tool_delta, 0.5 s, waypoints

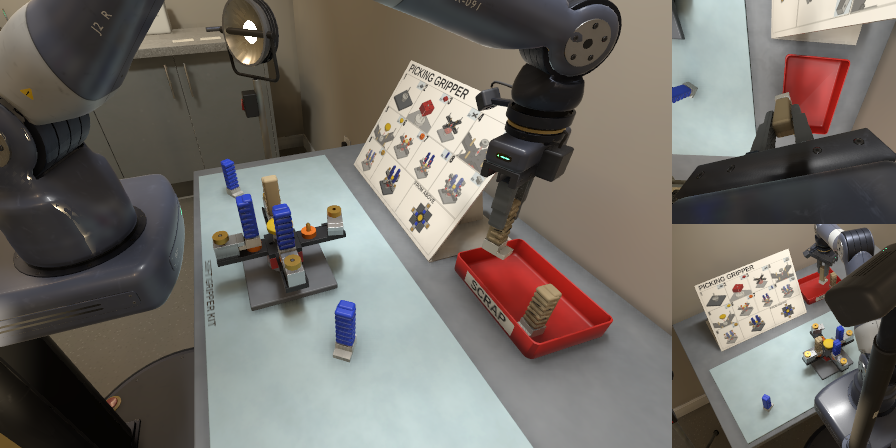R 231 290 396, -1 100 0, 79 1 62, 24. Base. Camera 466, -2 61 80, 100 3 0

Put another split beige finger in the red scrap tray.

R465526552499499542477
